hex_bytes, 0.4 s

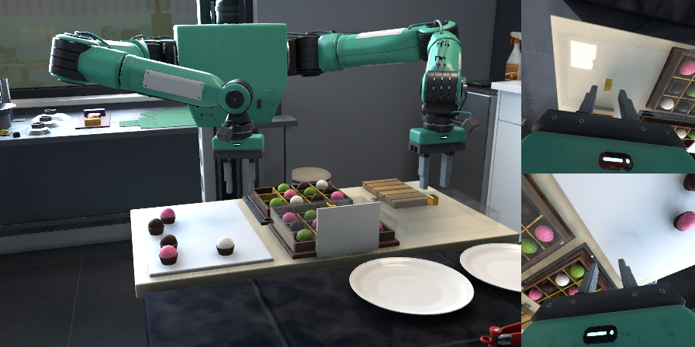R -54 366 1163, 1 100 0, -100 1 10, 39. L 377 351 1124, 0 100 0, -97 0 -25, 40. Base. Camera 1205, -1 28 96, 100 2 0

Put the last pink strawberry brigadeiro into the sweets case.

92CC0782B800800800A4F8008047FE800800800A23800800800
